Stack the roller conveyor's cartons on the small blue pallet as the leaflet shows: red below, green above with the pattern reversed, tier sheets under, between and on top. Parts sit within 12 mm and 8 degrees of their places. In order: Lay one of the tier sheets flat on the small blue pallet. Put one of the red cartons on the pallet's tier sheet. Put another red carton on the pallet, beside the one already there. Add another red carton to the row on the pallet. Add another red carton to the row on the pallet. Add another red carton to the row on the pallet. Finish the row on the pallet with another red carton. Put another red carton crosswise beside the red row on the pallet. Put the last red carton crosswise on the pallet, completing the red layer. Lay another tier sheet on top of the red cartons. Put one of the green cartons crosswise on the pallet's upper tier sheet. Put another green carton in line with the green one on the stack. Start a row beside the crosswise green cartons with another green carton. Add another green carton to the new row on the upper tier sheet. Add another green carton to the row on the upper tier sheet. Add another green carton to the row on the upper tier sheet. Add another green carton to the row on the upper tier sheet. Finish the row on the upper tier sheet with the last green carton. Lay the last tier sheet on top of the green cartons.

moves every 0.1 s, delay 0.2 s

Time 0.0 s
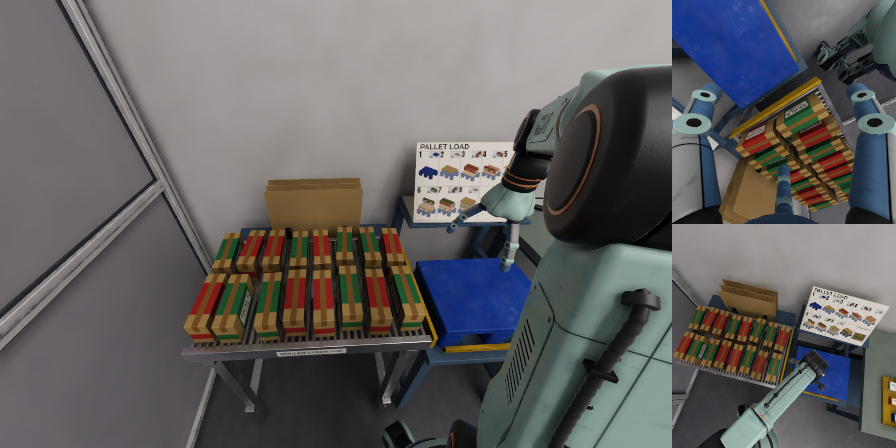C539 R593596354500600500412500453142t500418647i571541647m429541647e551514281 E472539

hold
R500497500
R500490500e500491500
R500482501e501481500
R499475502e501475500
R499475501500500500500e501475499
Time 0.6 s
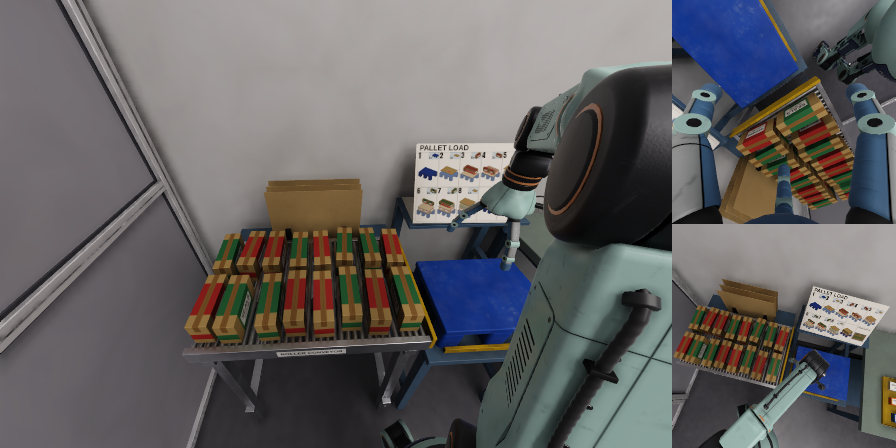C539 R593595354500600500412500453142t500418647i571541647m429541647e550516281 E472539

R500476500e501475499
R500478500e502475500
R500481500e502475501
R500488500e503476501
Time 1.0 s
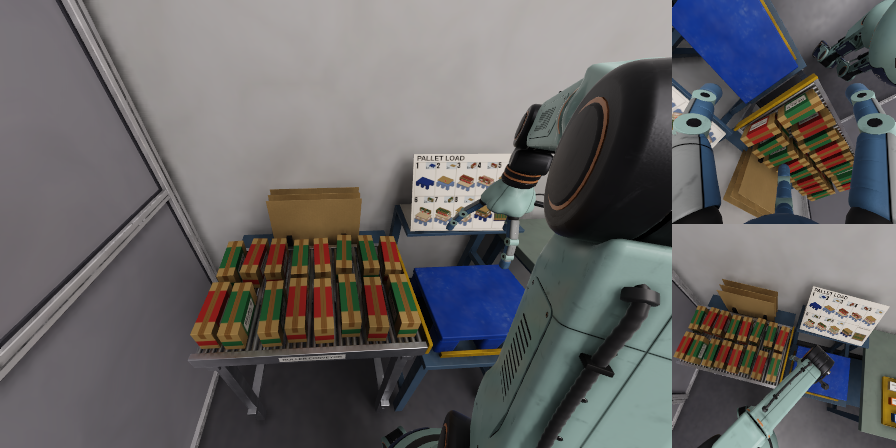C539 R593595355500600500412500453142t500418647i571541647m429541647e551515281 E472539

R501497499e502486502
hold
hold
hold
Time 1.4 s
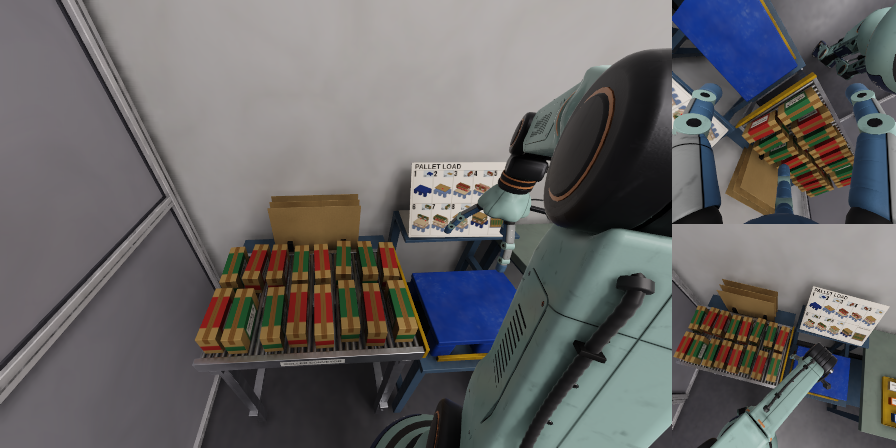C539 R593598355500600500412499453142t500418647i571541647m429541647e552513281 E472539

R500498500500500500500
B501501499
B505504491
B511510476
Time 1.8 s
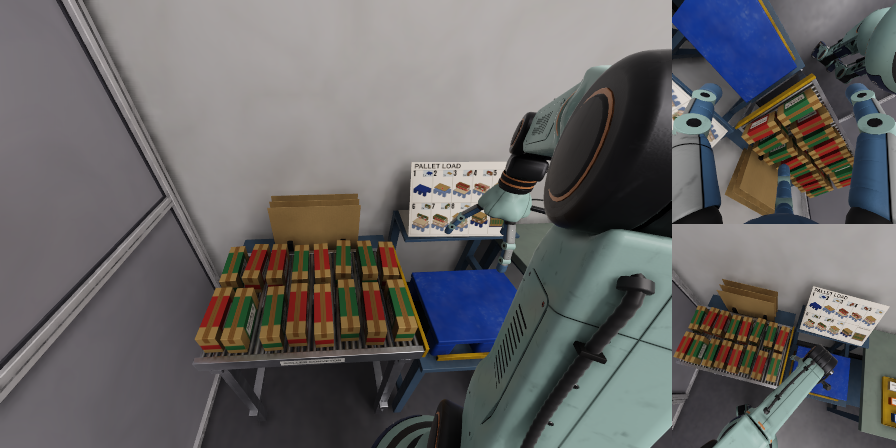C539 R593598355500600500412500453142t500418647i571541647m429541647e551513282 E472539

B518517460
B525523448
B530527438
B533529431
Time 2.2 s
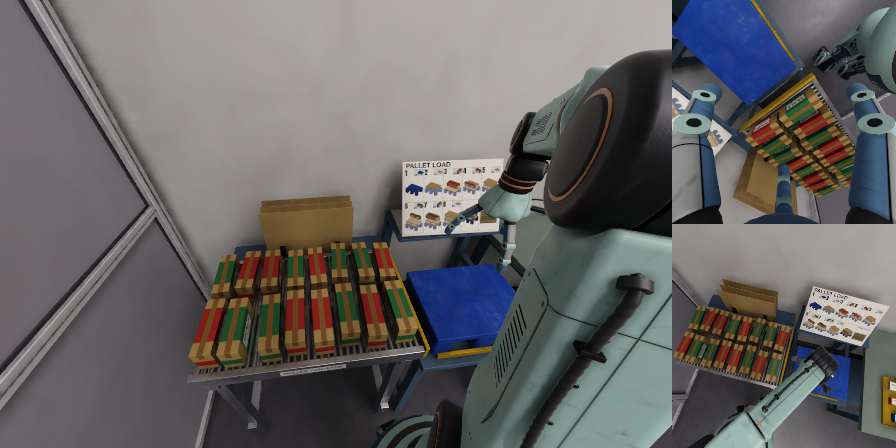C539 R593598355499600500412499453142t500418647i571541647m429541647e552513282 E472539

B534530429
B532528433
B530526437
B525522447
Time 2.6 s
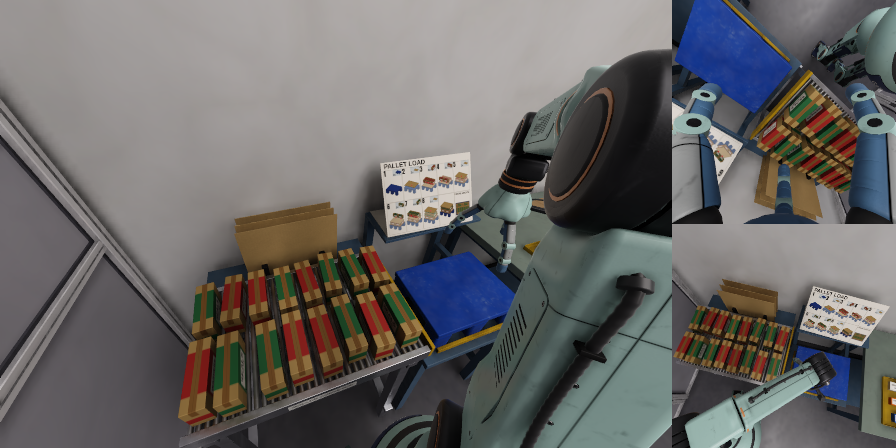C539 R593598355499600500412499453142t500418647i571541647m429541647e554513281 E472539

B518517460
B511510476
hold
hold
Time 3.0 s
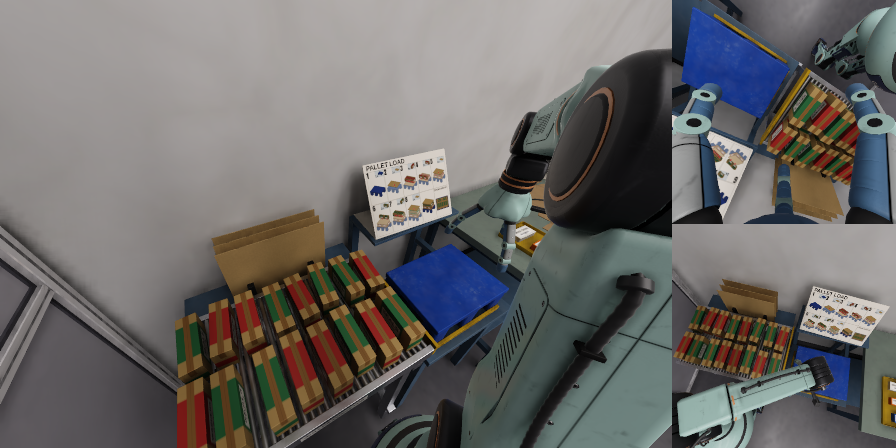C539 R593598355500600499412500453142t500418647i571541647m429541647e553513281 E472539

hold
hold
hold
hold
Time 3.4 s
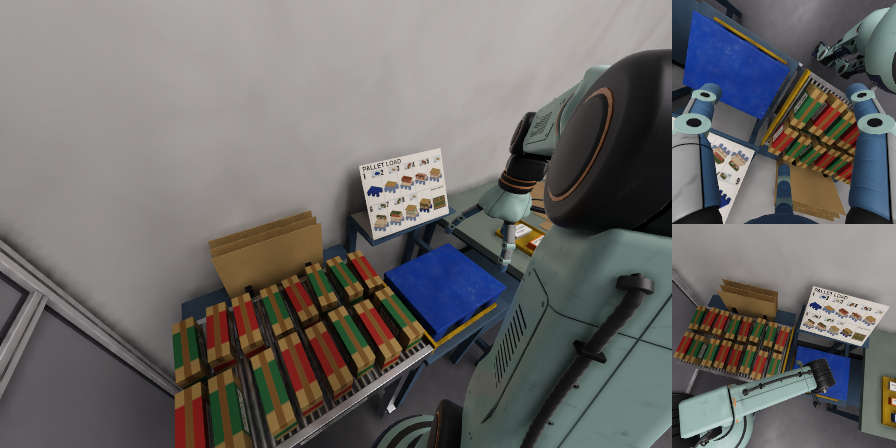C539 R593598355499600500412499453142t500418647i571541647m429541647e551513282 E472539

hold
hold
E498510
E494531
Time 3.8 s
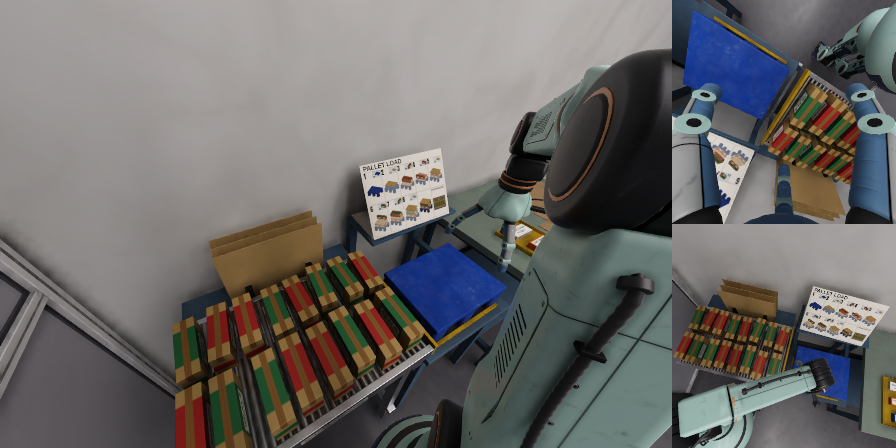C539 R593598355500600500412499453142t500418647i571541647m429541647e551513282 E472539

E490554
E488563
E491550
hold
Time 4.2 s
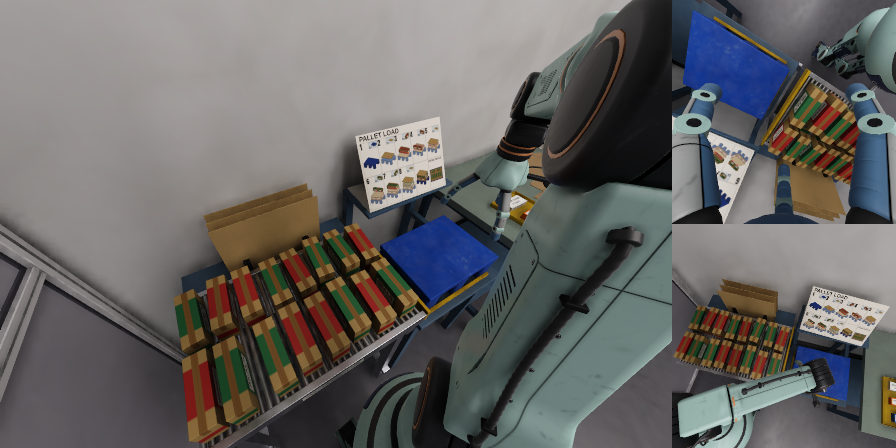C547 R590595359500600500413499450142t500418647i571541647m429541647e550510284 E470547

hold
hold
hold
hold
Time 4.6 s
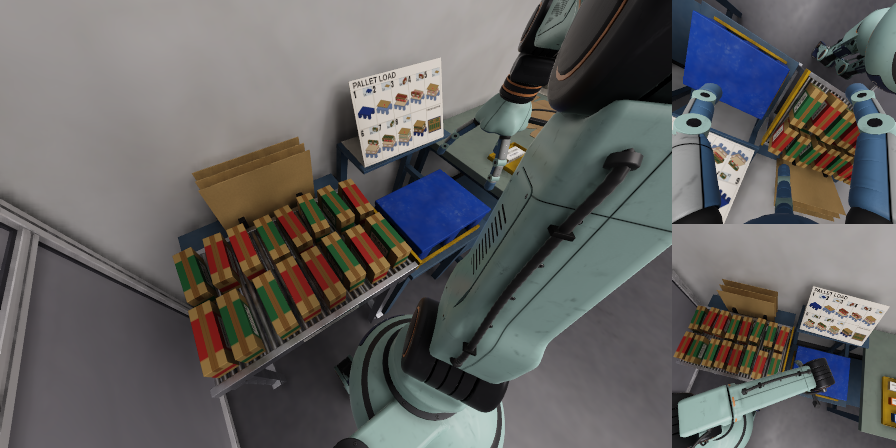C555 R587592362500600500414499449142t500418647i571541647m429541647e549508287 E469555

hold
R490502502500503500500t500502500i498499500m502499500
R477505505500507501500t500512500i490494500m510494500
R460509509500513501500i490494500m510494500
R445512512501518501500t500510499i491495499m509495499
R438513514501520502500t500507499i491495499m509495499
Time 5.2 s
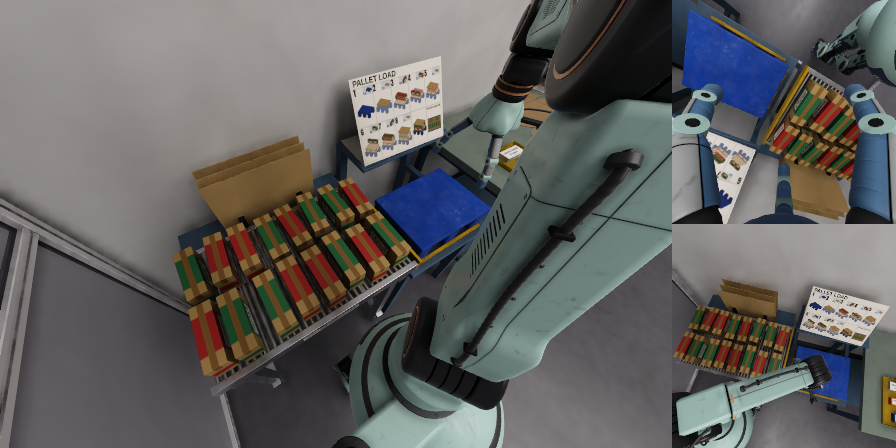C555 R582593363499600499412499453139t500422647i567539647m433539647e548508287 E469555

R436513514501520502500t500506500i490495500m510495500
R436514514500520502500t500506500i489494500m511494500
R436514514500521503500t500506500i489494500m511494500
R436514514501521503500t500507500i490494500m510494500
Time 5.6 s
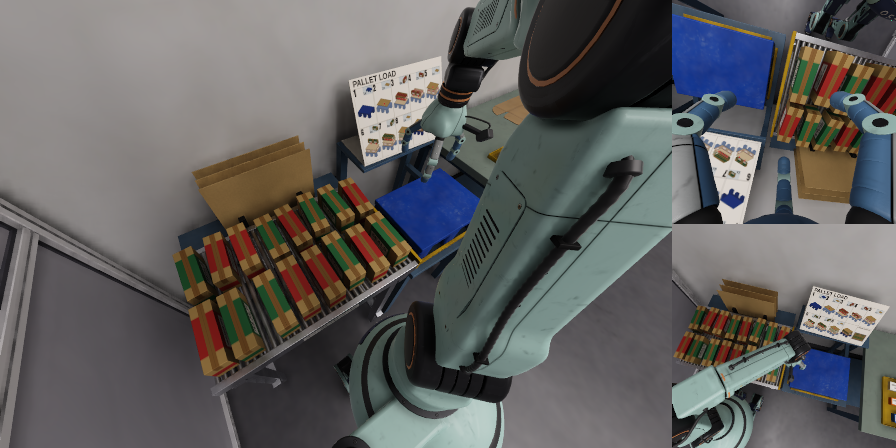C555 R557599369499600501402499480111t500435646i554531646m446531646e544508288 E469555

R436514514501521503500t500508500i490494500m510494500
R436514514501520503500t500509500i490494500m510494500
R436514514501520503500t500509500i490494500m510494500
R436513515501520503500t500509500i490494500m510494500
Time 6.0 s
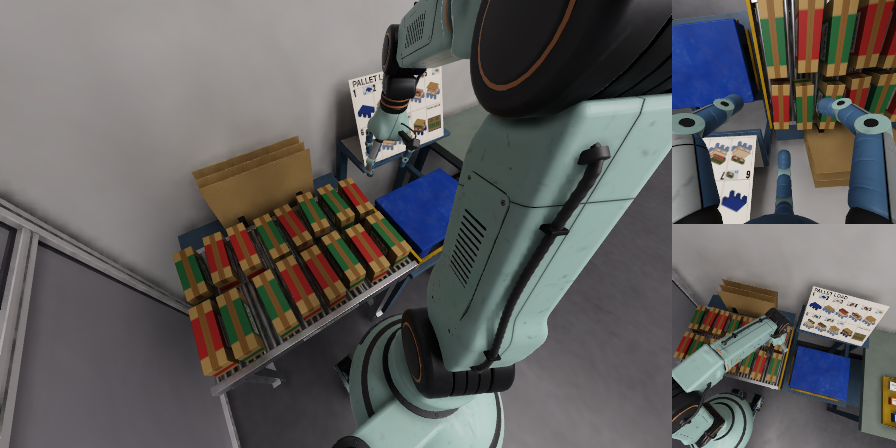C555 R529605375497600502401497511087t500443646i542524647m458524647e539510293 E469555

R436513514501521503500t500511500i490494500m510494500
R437514514501521502500t500512500i490494500m510494500
R435514515501521502500t500512500i496497500m504497500
R435514515501520503500t500512500i496497500m504497500
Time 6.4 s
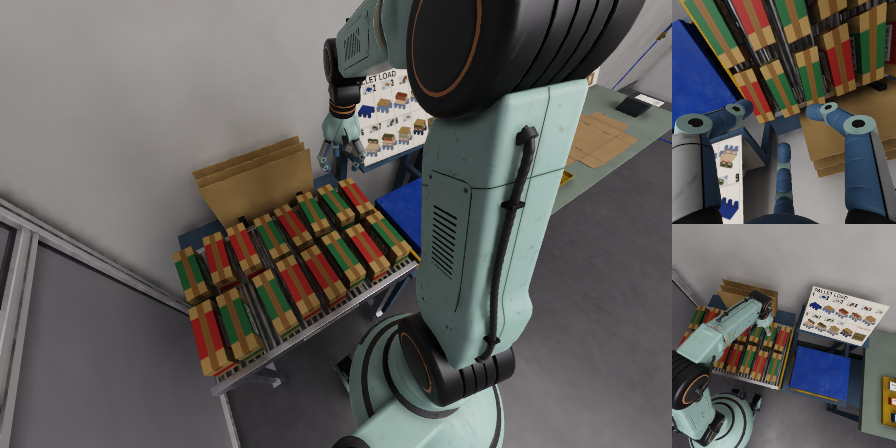C555 R502611381495600504409494541061t500455646i530517647m470518647e530515302 E469555

R435514515501520503500t500512500i497498500m503498500
R436513516501519503500t500506498i488494496m512494496
R436511517501518502500t500503500i498499500m502499500
R437508519501516502500t500509498i489494496m511494496
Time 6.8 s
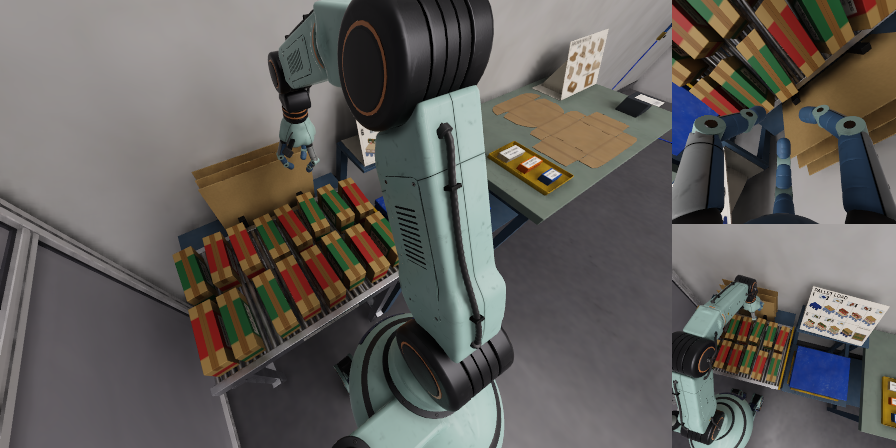C555 R474616388495600506426492566041t500470647i524513647m476514647e517524313 E469555

R441506520501513502500t500518493i482489490m518489490
R454505517501509502500t500500501i504502502m496502502
R470504511500506502500t500493503i510506504m490506504
R486501505
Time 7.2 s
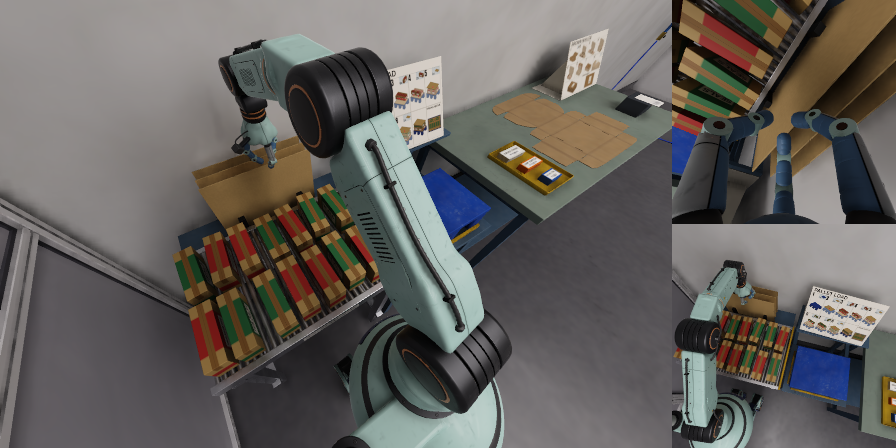C555 R447620395496600508443491582015t500481644i512507642m488507642e502540322 E469555

R496500502501501501500
hold
hold
R501508502500500500500
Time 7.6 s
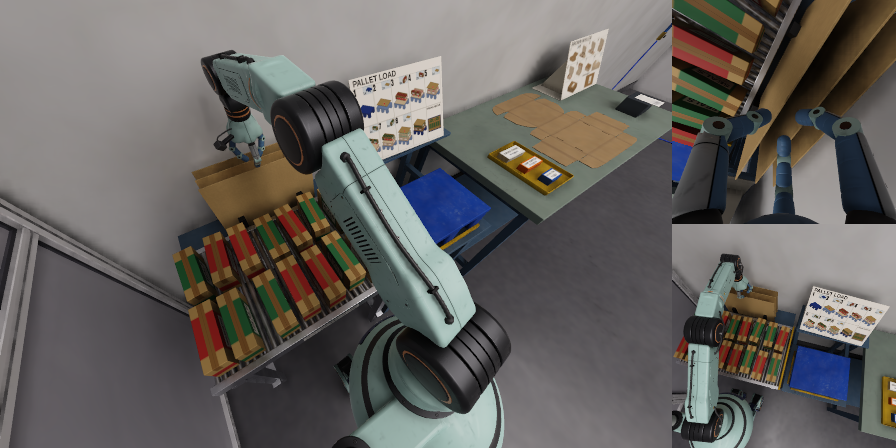C555 R439621398495599509448490585033t500475647i521512646m479512646e496548326 E469555

R502516502t500505500i496497500m504497500
R501522502i492495500m508495500
R501523501t500505500i496498500m504498500
R500522500t500505500i496498500m504498500
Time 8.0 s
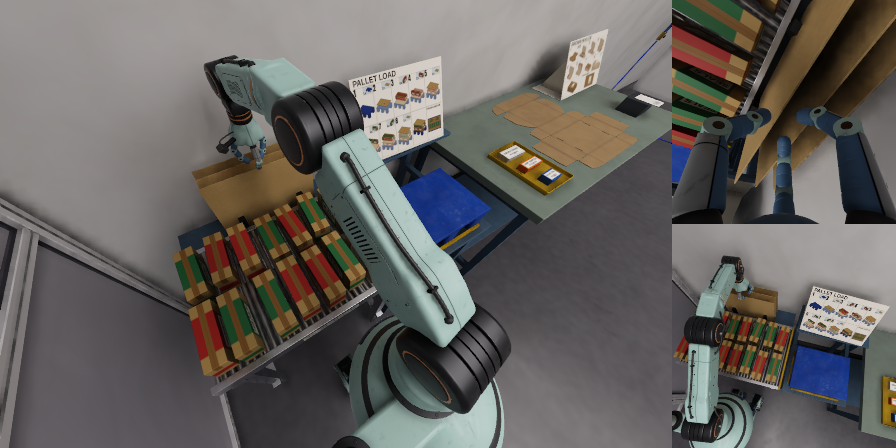C555 R439624399495599509449490585033t500475647i521512646m479512646e496549326 E469555

R500518500t500505500i497499500m503498500
R500511500t500506498i492496497m508496497
R500503500t500502500i498499500m502499500
Rt500508496i491495495m509495495
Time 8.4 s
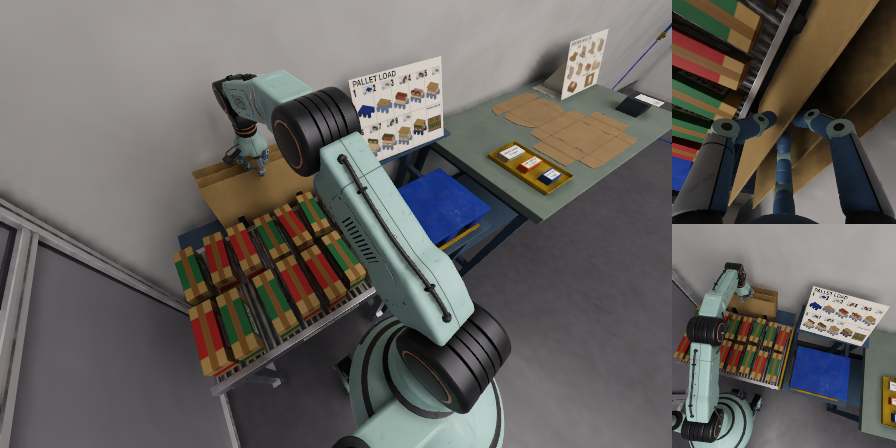C555 R439633399495599509448490585021t500482647i516509646m484509646e496551327 E469555

Rt500503501i499499502m501499502
Rt500503501i499499502m501499502
Rt500496501i500500502m500500502
Rt500496500i497498500m503498500
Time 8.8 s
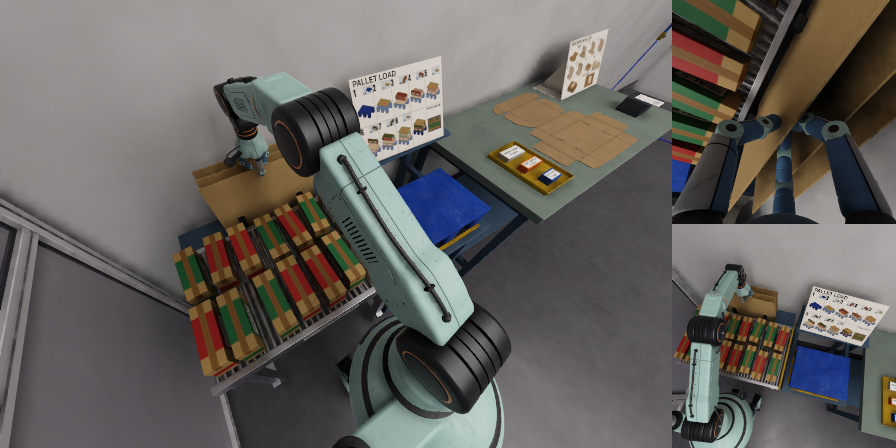C555 R439634399495599509448490585005t500488645i509505644m491505644e496551327 E469555

Ri496497500m504497500
Ri496497500m504497500
Ri496497500m504497500
Rt500509497i489494493m511494493
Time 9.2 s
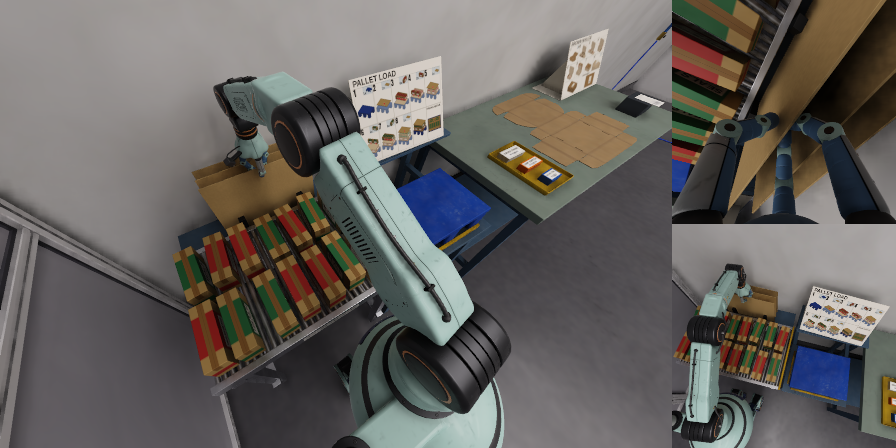C555 R439634399495599509448490585006t500485646i508505647m492505647e496551327 E469555

Rt500504500i497499499m503499499
Rt500501499i495498497m505498497
Rt500510494i483491489m517491489
Rt500519488i473485478m527485478
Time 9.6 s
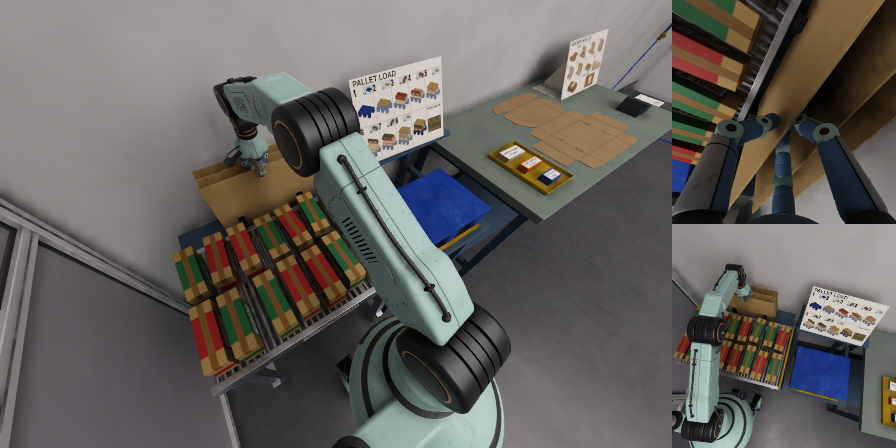C555 R439634399495599509448490585002t500486646i506503647m494503647e496551327 E469555

Rt500522486i469484473m531484473
hold
hold
R500492500
R500482500
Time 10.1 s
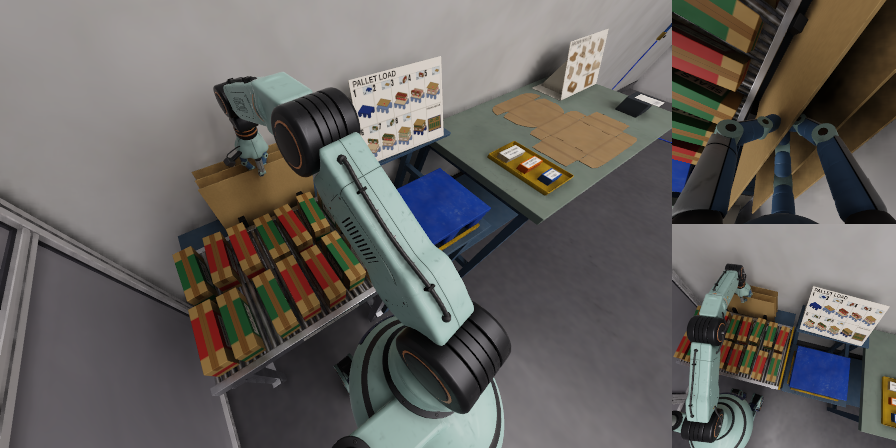C555 R439634399495599509448490585000t500488645i505501646m495501646e496551327 E469555

R500470500
R500460500
R500455500
R501455499
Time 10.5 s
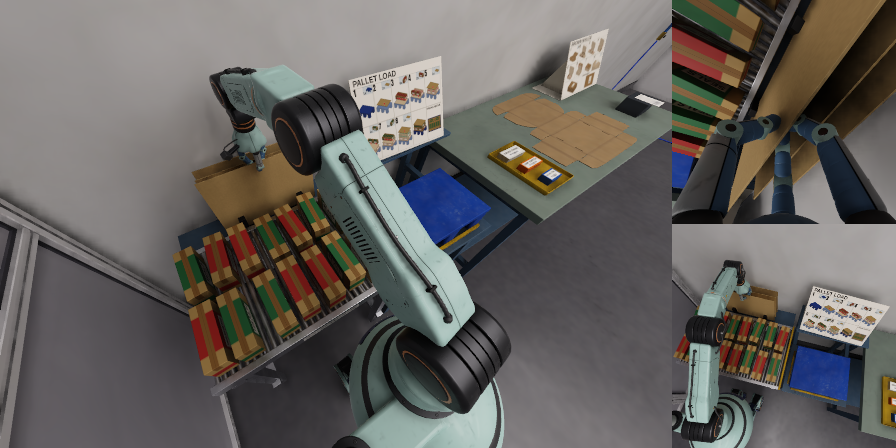C555 R439627399495599509448489585000t500488644i505501646m495501646e496549326 E469555

R505456495
R512458489
R526460479
R539465471500500500500
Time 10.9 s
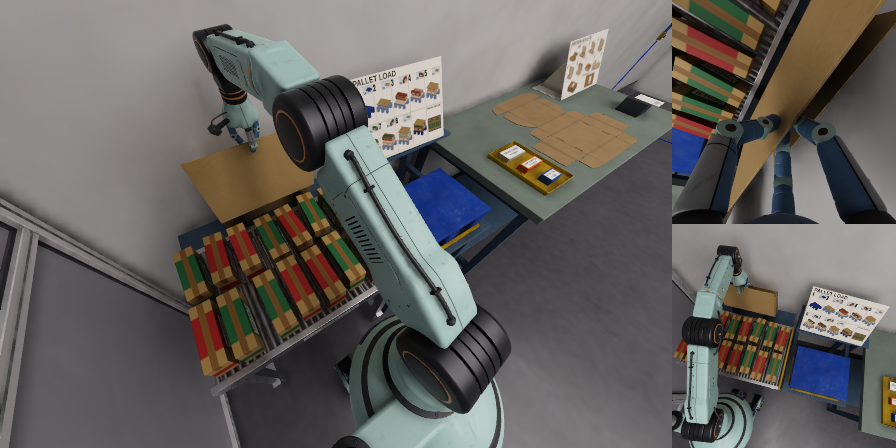C555 R440607398494599509448489585000t500488644i505501646m495501646e498545324 E469555

R550473470503500501500
R557482473505500503500
R562489477507500504500
R565493482509500505500
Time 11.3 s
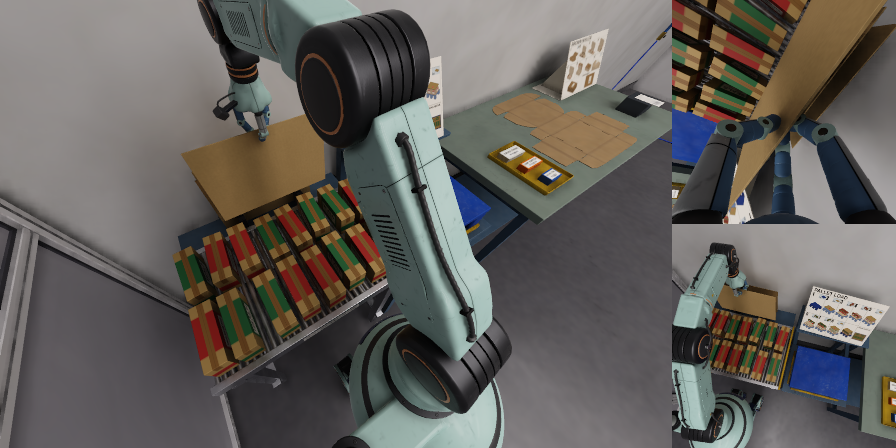C555 R456593388493599512449487585000t500488644i505501646m495501646e512525311 E469555

R566497486509500505500
R566499490508500505500
R566500496507500504500
R566501502507501503500
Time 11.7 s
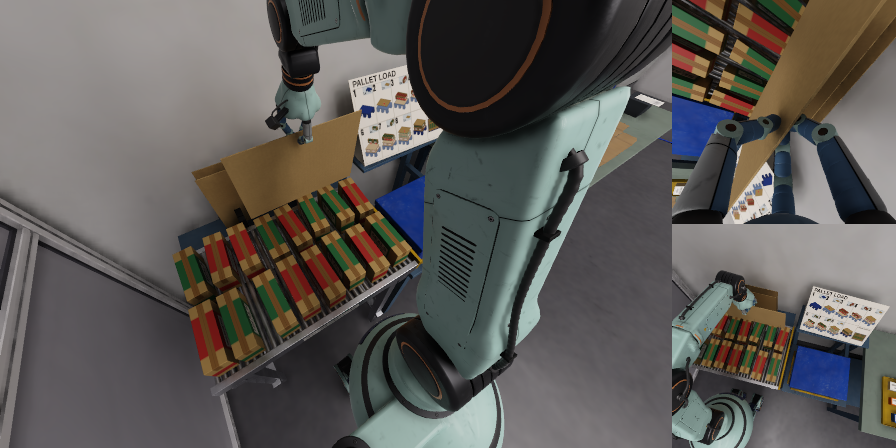C555 R483589380485596524450471582000t500488644i505501646m495501646e531509289 E469555

R565503507506501503500
R566505510506500503500
R566506512506500503500
R565506513505500502500
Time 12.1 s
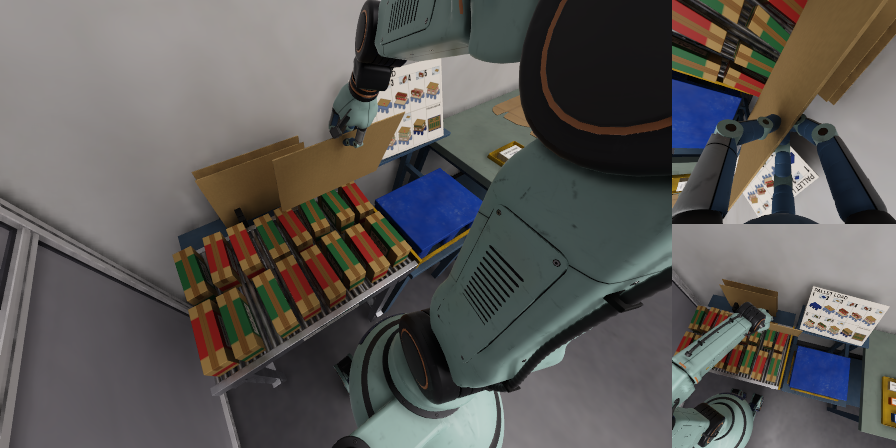C555 R508589380479592534453461579000t500488644i505501646m495501646e540506277 E469555

R566506513505500502500
R566506513505500502500
R565505513506501502500
R565505513506501503500
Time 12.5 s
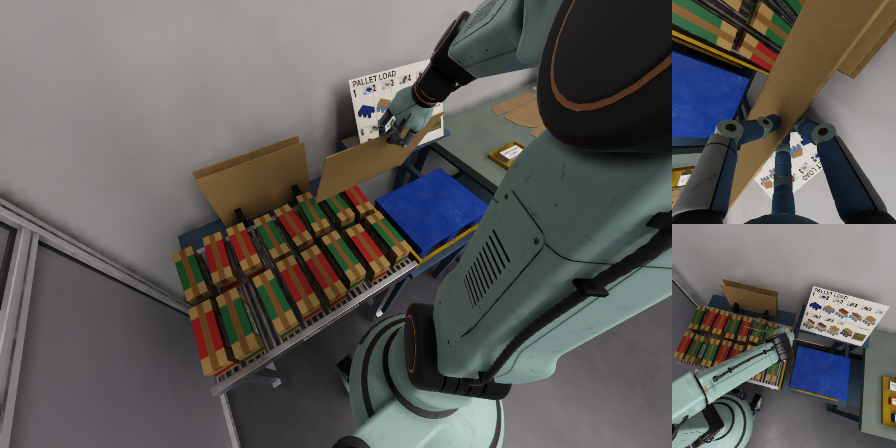C555 R541592385474587542455450574000t500488644i505501646m495501646e542506279 E469555

R565507513506500503500
R564510512506500503500
R562517510508500504500
R557525507509500505500
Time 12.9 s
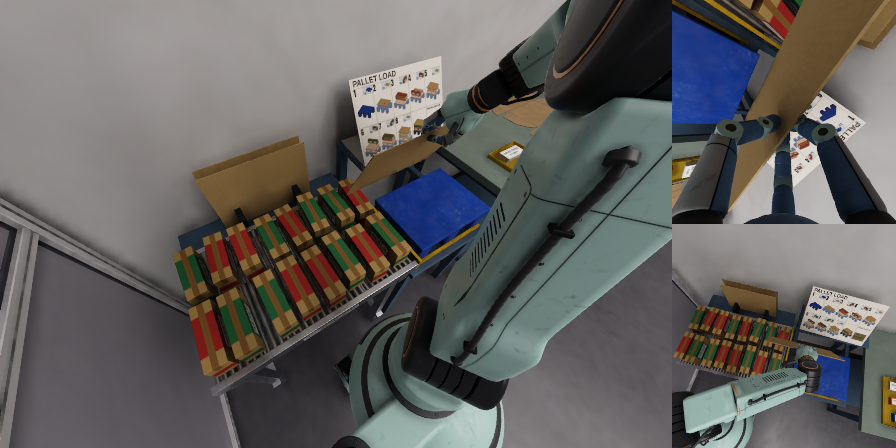C555 R565594390470582548458443570000t500488644i505501646m495501646e550509289 E469555

R548533504510501505500
R540539501511501506500
R533545498511501506500
R528548497511500506500
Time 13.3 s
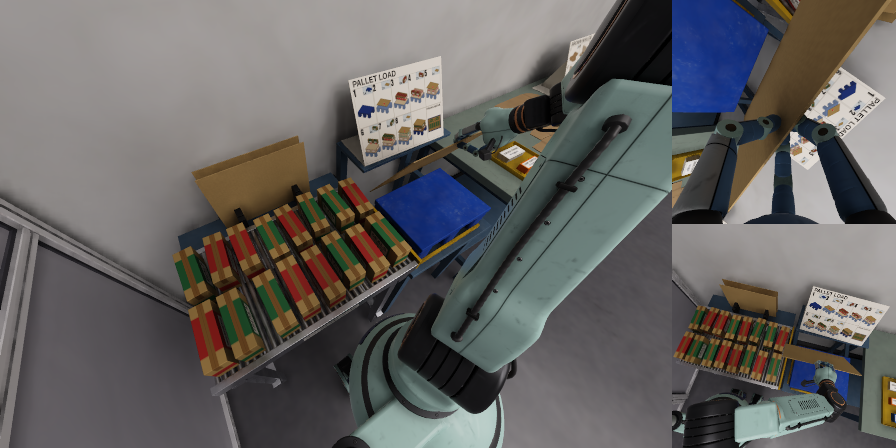C555 R593604394463572559463431562000t500488644i505501646m495501646e566515301 E469555

R526550496511500506500
R525551496512501507500
R524551496512501507500
R524550496512500507500
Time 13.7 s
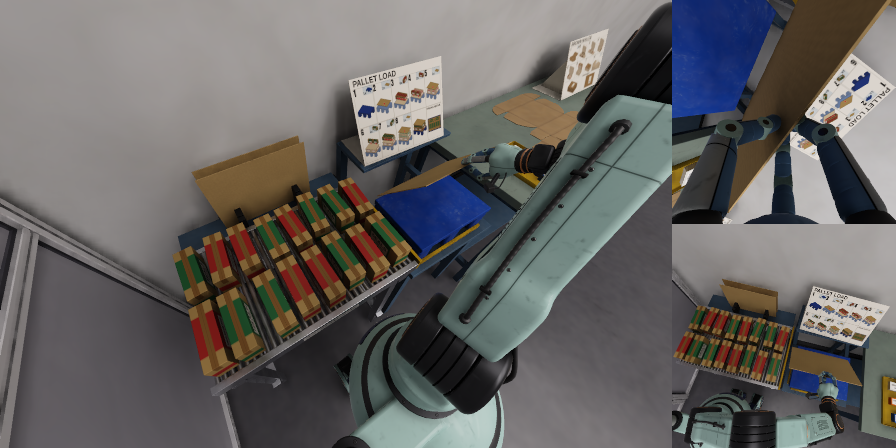C555 R606624393457558570470418549000t500488644i505501646m495501646e584527310 E469555

R523549496511500506500t500520488
R521545496510500506500
R516535496508500505500
R510521498505501503500
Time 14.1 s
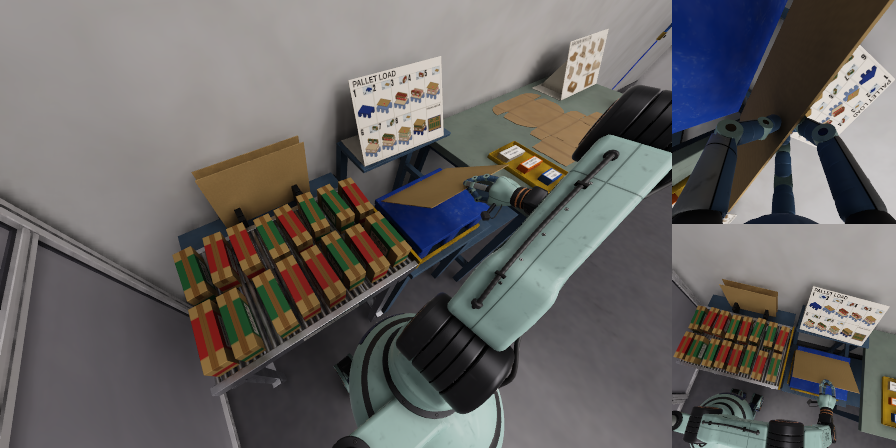C555 R616645392452540578479408534000t500488644i505501646m495501646e604549317 E469555

R504510499
hold
hold
hold
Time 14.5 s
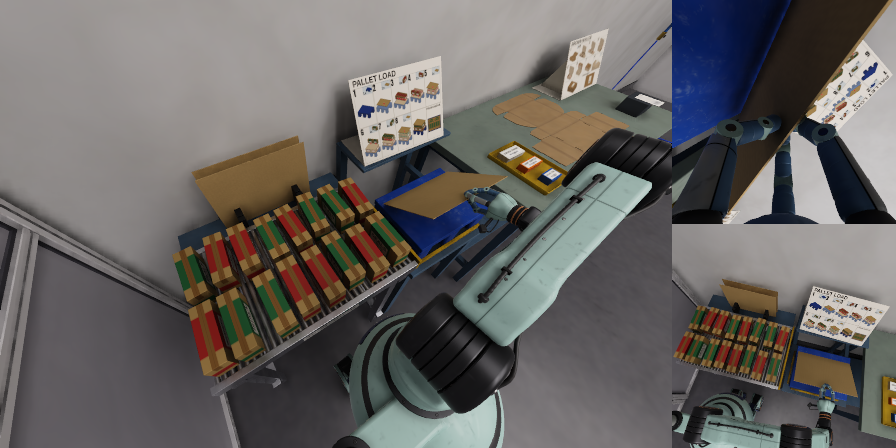C555 R621656391450531581484405527000t500488644i505501646m495501646e612562318 E469555

R500508499
R501517498499500499500
R502526497497500498500
R502532496496500498500
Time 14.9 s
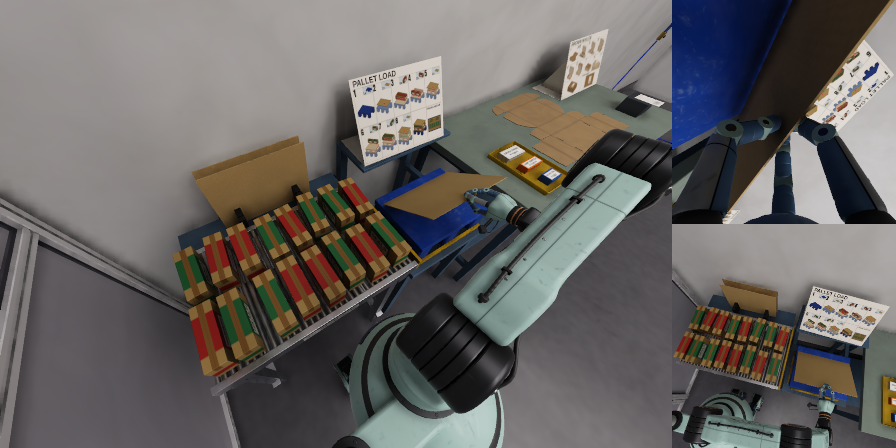C555 R621657391451531581484405527000t500488644i505501646m495501646e613563318 E469555

R502535496496500498500
R502534496496501497500
R502533496496501497500
R501530497496500498500
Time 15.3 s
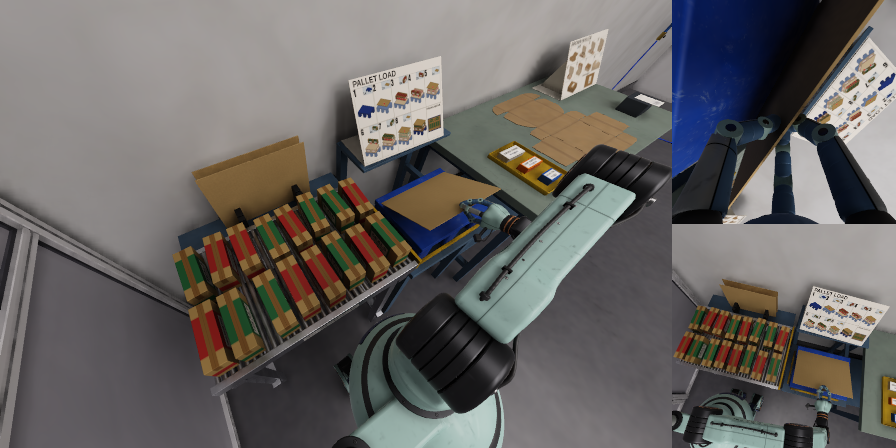C555 R622670389451536580481407531000t500488644i505501646m495501646e615571320 E469555

R501524498t500522486
R501518499
R500514500499501499500
R499511500
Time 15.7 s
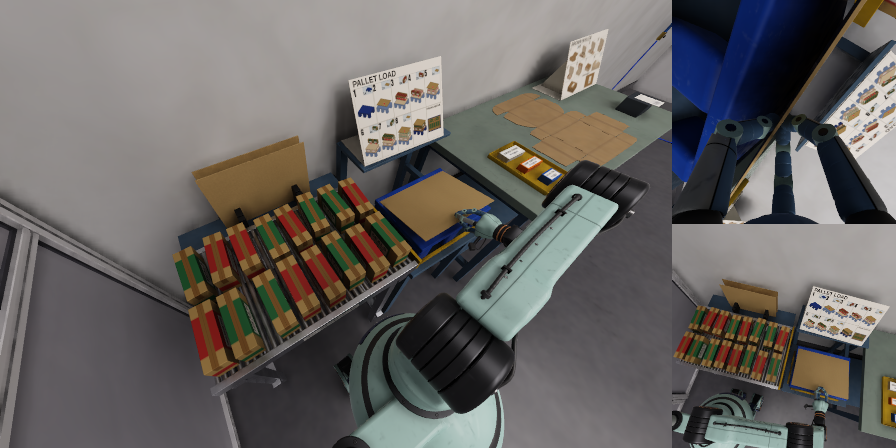C555 R623683388453541578479409535000t500486646i505502646m495501646e617580321 E469555

R500506500499500499500
hold
hold
hold
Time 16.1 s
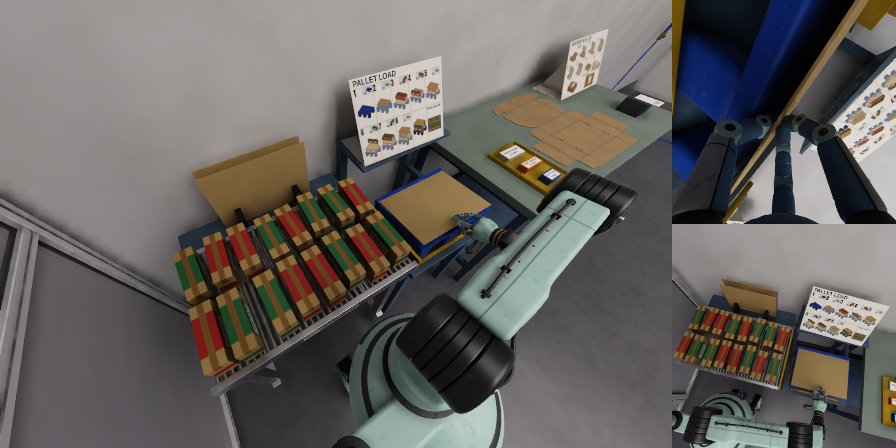C555 R623688388453541578479409535000t500485646i505502646m495502646e618584321 E469555

R498495503495500497500t500521487i473486477m527486477
R496490506490500494500t500513494i487493489m514493489
R496488506486500491500t500492499i512508499m488508499
R497490505484500490500t500498501i510507501m490507501
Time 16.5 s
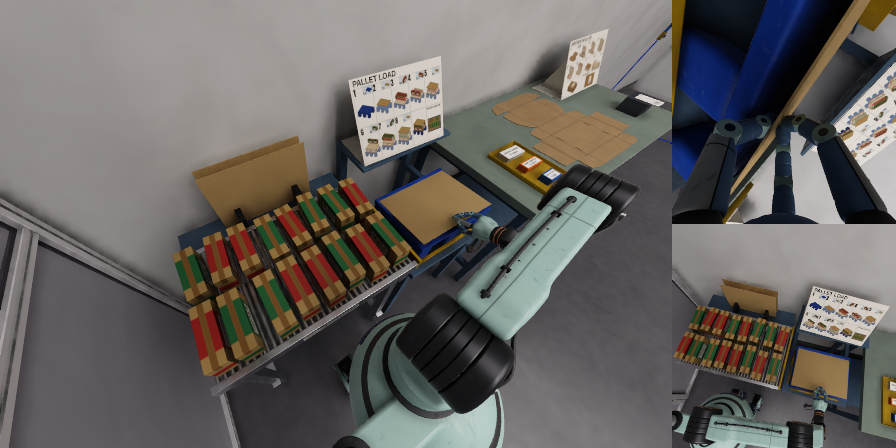C555 R623686389454545576477411539001t500485646i505502646m495501646e617582322 E469555

R497493505483500490500t500486501i519512502m481512502
R497495505482500489500t500493501i510506502m490506502
R497497504481500489500t500484500i515509501m485509501
R498500503482500489500t500497500i505503500m495503500
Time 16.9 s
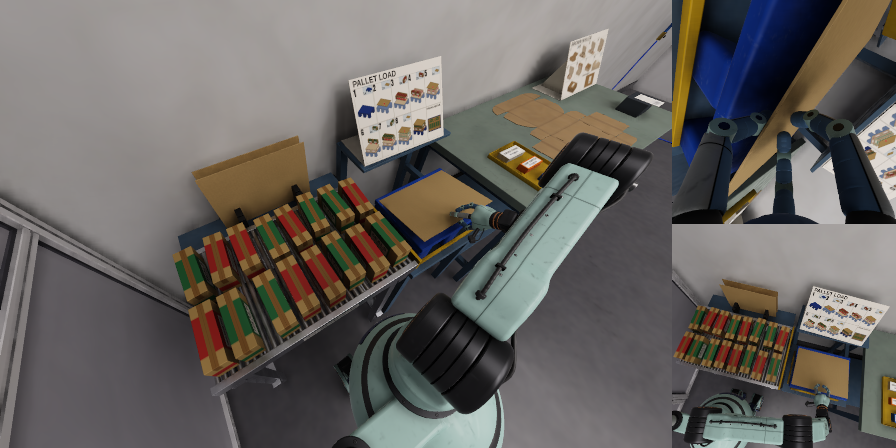C555 R622684390461565566467424555021t500479647i515509646m485509646e609568325 E469555

R499502502483500490500t500488500i513507500m487507500
R500503501485500491500t500480500i519511500m480511500
R501502500487500492500t500476500i522513500m478513500
R501500499490500494500t500484499
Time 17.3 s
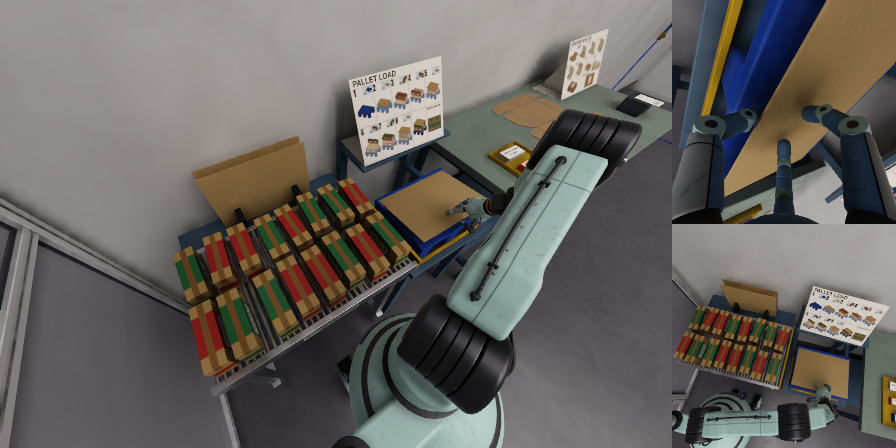C555 R621684391474586543456450574054t500464647i530517647m470517647e600560329 E469555

R501500499494500496500t500493499m492505499
hold
hold
hold
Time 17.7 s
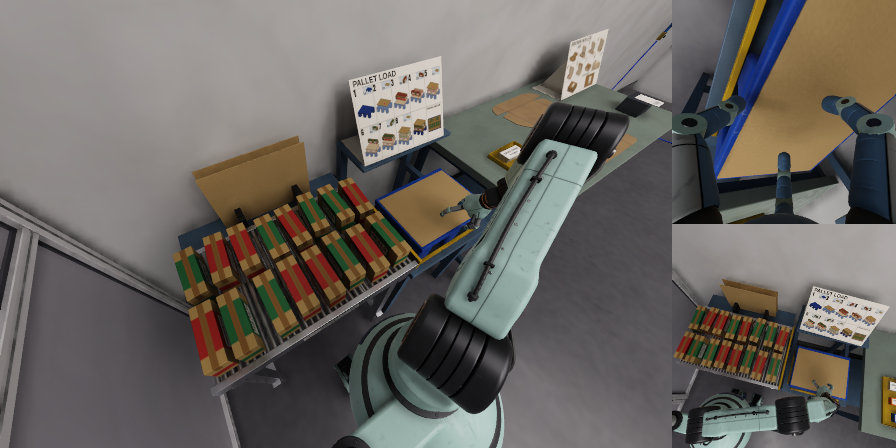C555 R622685390481593532452463579096t500444647i548528647m452528647e596558332 E469555

R490495501500496499500t500504500i497498500m503498500
R477489502500491498500t500508500i492495500m509495500
R461481504500484495500t500504500i497498500m504498500
R447475505500478493500t500498500i501501500m499501500
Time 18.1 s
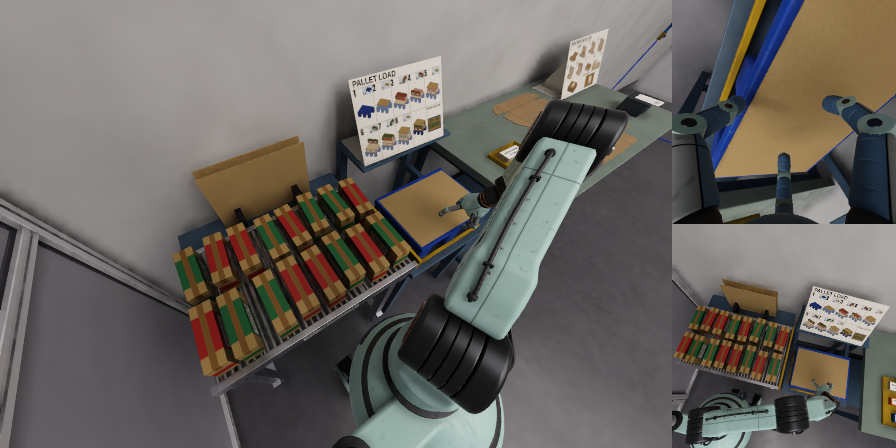C555 R619683390481593531448463577094t500445647i548528647m452528647e594557332 E469555

R442474505500475492500m496502500
R442474505500472492500
R444475506499472492500
R443475506499471492500
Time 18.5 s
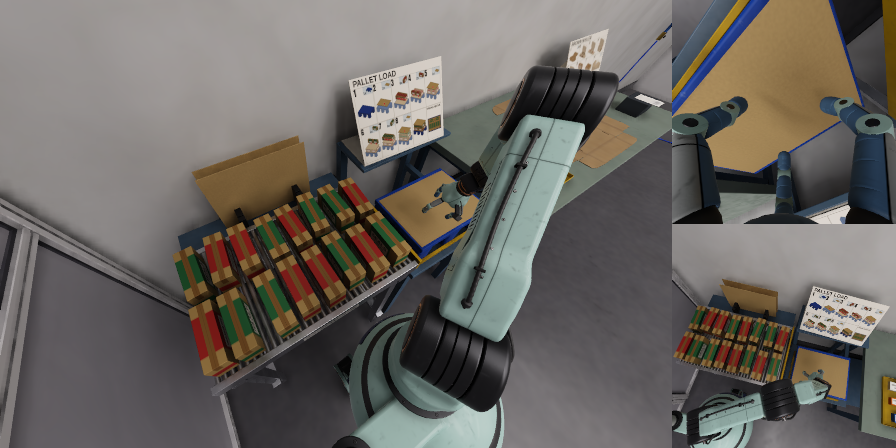C555 R597673392482595526422470555092t500446647i546527647m454527647e580546333 E469555

R444476505500472492500
R443477505500472492500
R440479506500473492500
R438482506499474493500
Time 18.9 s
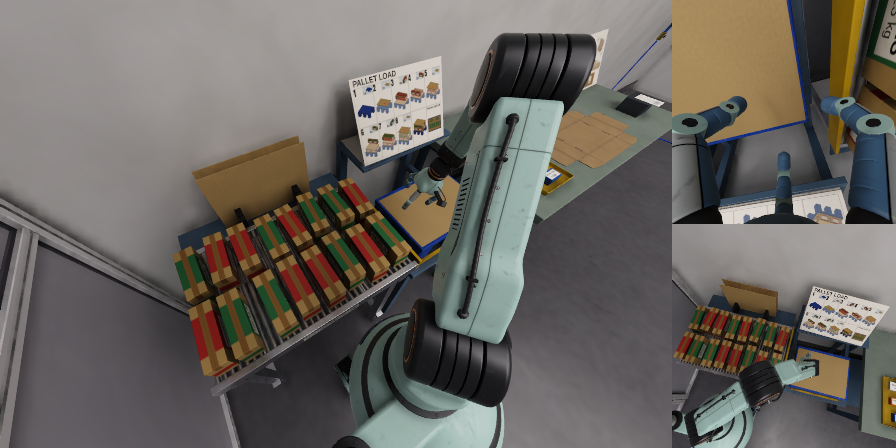C555 R572662394485597518403482517093t500445647i547527647m453527647e563536331 E469555

R434486506499475493500
R433491506500477494500
R434496506500481495500
R436500505500484496500
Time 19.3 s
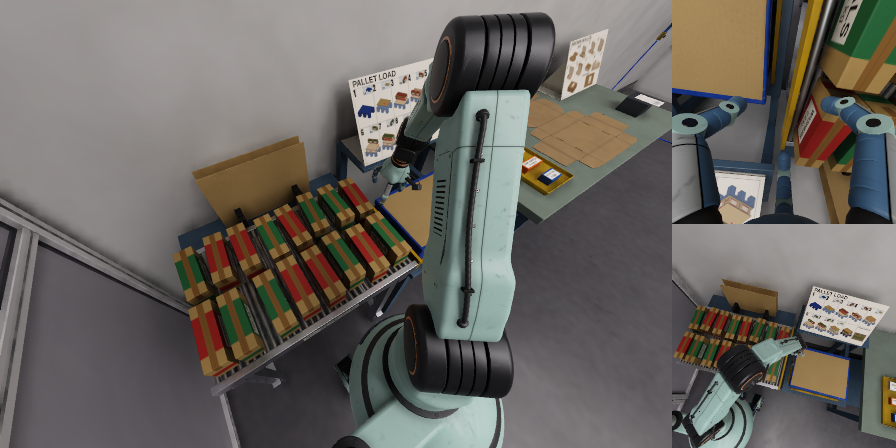C555 R545655397491599512402494479093t500445647i547528647m453527647e547531329 E469555

R451502504500488497500
R468502503500492498500
R485501502
hold
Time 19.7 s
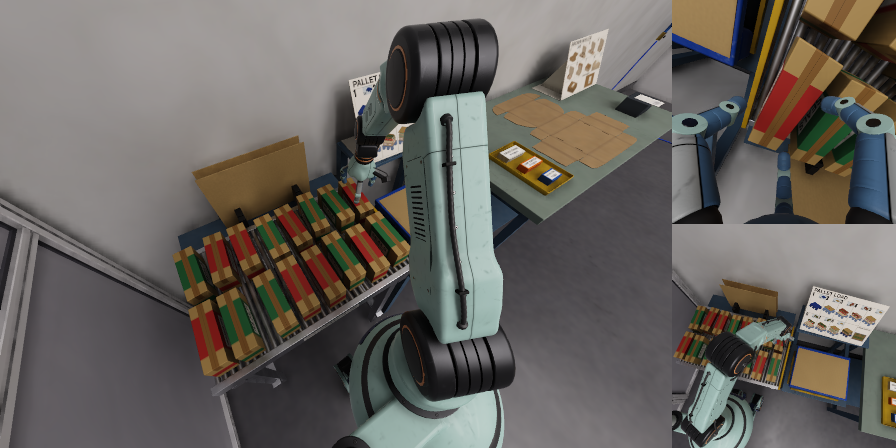C555 R521655399495599511409500458093t500445647i547528647m453527647e533533329 E469555

hold
hold
R500506499501499500500
R501514499
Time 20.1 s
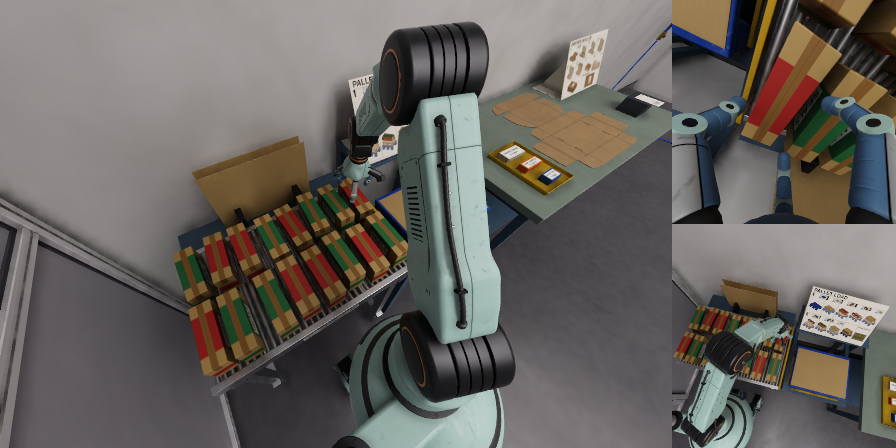C555 R518655399495599511410500457093t500445647i547528647m453527647e531534330 E469555

R501519500
R500520500
R500521500
R500521500t500507500i495497500m505497500
